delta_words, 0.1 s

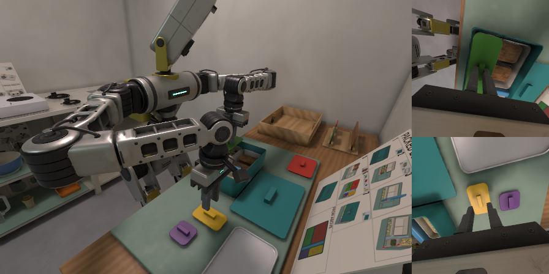R 27 370 375, 0 100 0, -60 0 -80, 30. L 105 329 655, 0 100 1, 80 1 -60, 11. Base. Camera 449, 2 44 90, 100 -4 0

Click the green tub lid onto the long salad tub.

R right 0 tipaway 0 L down 4 tipaway 0 close 11 B500500500
